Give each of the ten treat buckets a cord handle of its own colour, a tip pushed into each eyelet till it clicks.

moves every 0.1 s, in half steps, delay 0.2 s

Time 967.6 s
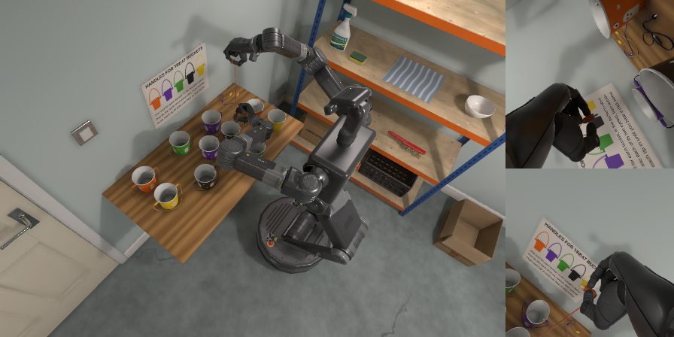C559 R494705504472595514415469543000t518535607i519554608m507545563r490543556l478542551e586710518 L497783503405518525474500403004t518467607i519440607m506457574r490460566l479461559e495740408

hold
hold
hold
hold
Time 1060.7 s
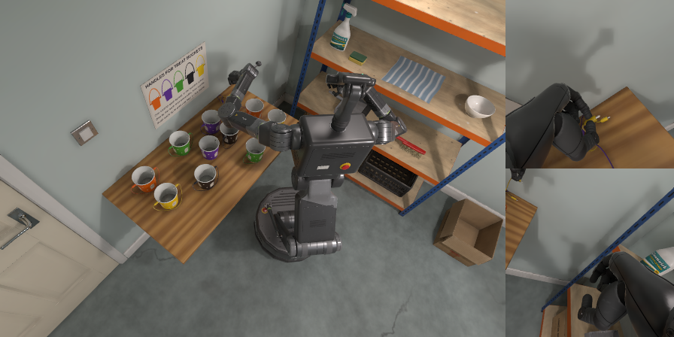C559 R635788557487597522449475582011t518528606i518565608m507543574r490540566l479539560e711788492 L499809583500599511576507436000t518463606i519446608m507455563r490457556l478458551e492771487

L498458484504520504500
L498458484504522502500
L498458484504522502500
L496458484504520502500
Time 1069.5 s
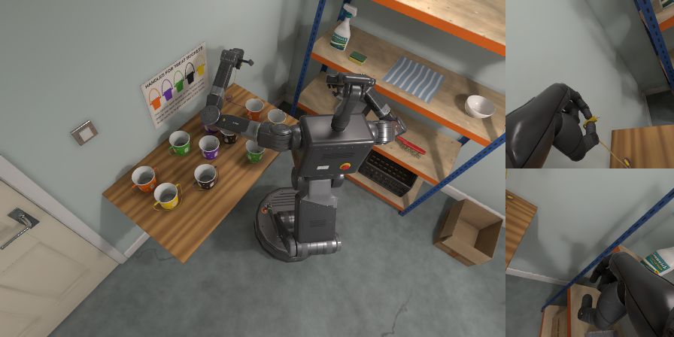C559 R634788557487597522449475582011t518528606i518565608m507543574r490540566l479539560e711788492 L503764573508595530478531407000t518464607i519446608m507455563r490457556l478458551e474755467

hold
hold
hold
hold
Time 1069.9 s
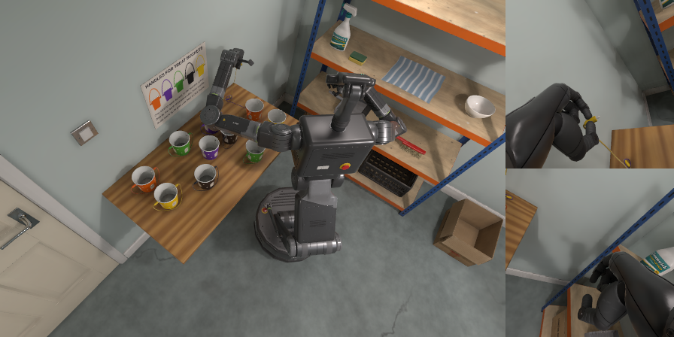C559 R634788557487597522449475582011t518528606i518565608m507543574r490540566l479539560e711788492 L503764573508595530478531407000t517464607i519446608m507455563r490457556l478458551e474755467

hold
hold
hold
hold
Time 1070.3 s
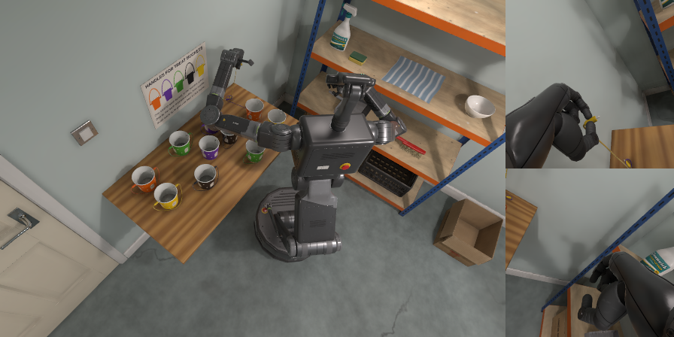C559 R634788557487597522449475582011t518528606i518565608m507543574r490540566l479539560e711788492 L503764573508595530478531407000t517464607i519446608m507455563r490457556l478458551e474755467

hold
hold
hold
hold
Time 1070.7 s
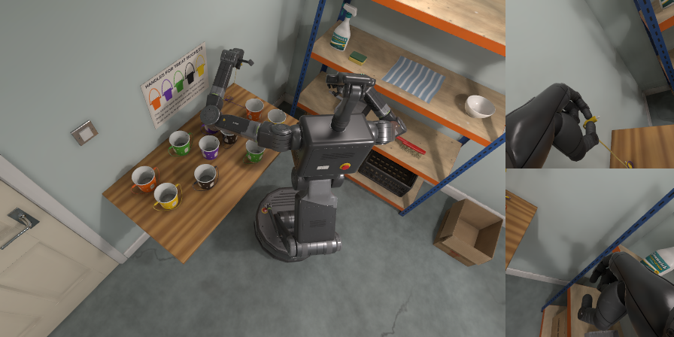C559 R634788557487597522449475582011t518528606i518565608m507543574r490540566l479539560e711788492 L503764573508595530478531407000t517464607i519446608m507455563r490457556l478458551e474755467

hold
hold
hold
hold
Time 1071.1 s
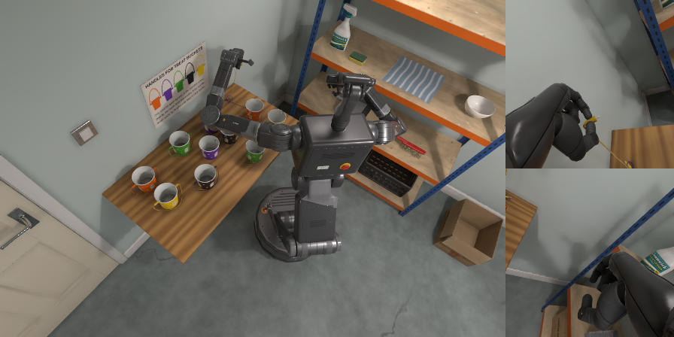C559 R634788557487597522449475582011t518528606i518565608m507543574r490540566l479539560e711788492 L503764573508595530478531407000t517464607i519446608m507455563r490457556l478458551e474755467

hold
hold
hold
hold
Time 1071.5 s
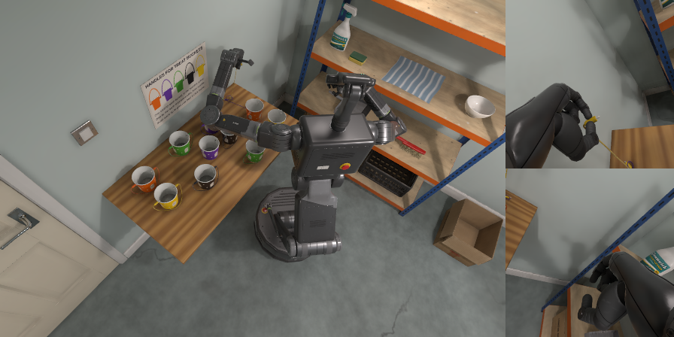C559 R634788557487597522449475582011t518528606i518565608m507543574r490540566l479539560e711788492 L503764573508595530478531407000t517464607i519446608m507455563r490457556l478458551e474755467

hold
L500496498
L498492500
L496490500
L494488500
L492488500
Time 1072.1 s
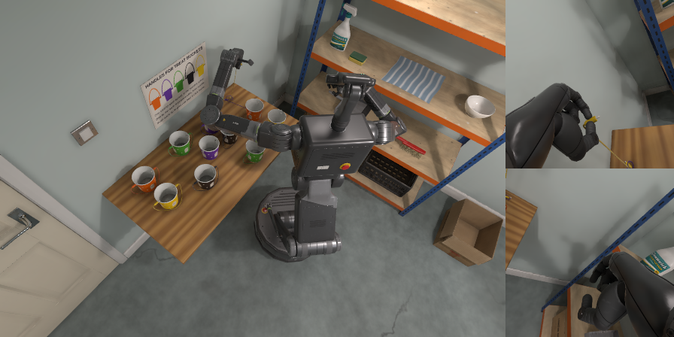C559 R634788557487597522449475582011t518528606i518565608m507543574r490540566l479539560e711788492 L502764573508595530478531407000t517464607i519446608m507455563r490457556l478458551e474755467

L490486502
L490484502
L490484502
L490484502
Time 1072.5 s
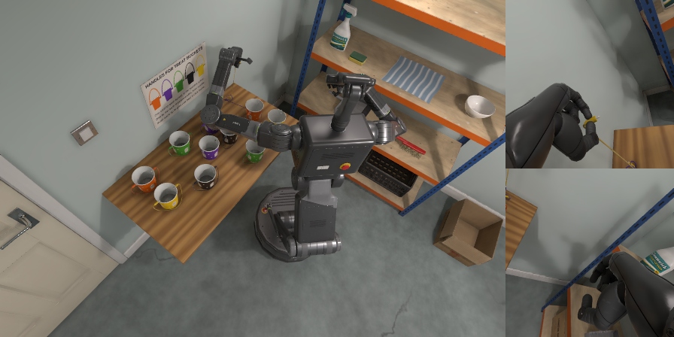C559 R634788557487597522449475582011t518528606i518565608m507543574r490540566l479539560e711788492 L501762574508595530478531407000t517464607i519446608m507455563r490457556l478458551e474754468

L490486502
L490486502
L492486500
L494484500
